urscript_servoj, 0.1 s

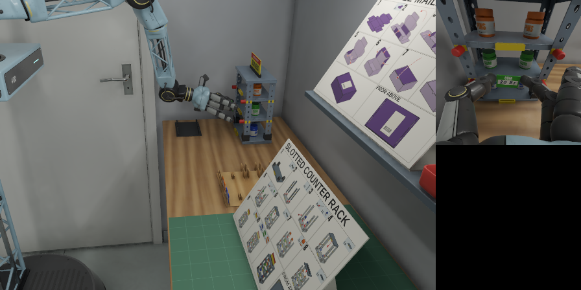R joints -28 77 14 86 38 -69 68, 866 411 947, 97 -4 -25, -4 -100 0, 48, tips 0 -37 176, 30 117 164, 0 34 178, -30 117 164. Torso joints 714. Base. Camera 568 -1069 1509, 15 88 -45, 99 -15 3
servoj([-0.4820, 1.3396, 0.2489, 1.4980, 0.6599, -1.2087, 1.1822])
rq_move(174)
set_thumb([0.000, -0.037, 0.176])
set_index([0.030, 0.117, 0.164])
set_middle([0.000, 0.034, 0.178])
set_ring([-0.030, 0.117, 0.164])
set_torso([0.714])
set_base([0.000, 0.000, 0.0000])

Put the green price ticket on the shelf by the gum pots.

servoj([-0.4687, 1.3443, 0.2440, 1.4644, 0.6393, -1.1860, 1.1868])
rq_move(176)
set_index([0.030, 0.122, 0.158])
set_middle([0.000, 0.033, 0.178])
set_ring([-0.030, 0.122, 0.159])
set_base([0.000, 0.000, 0.0002])
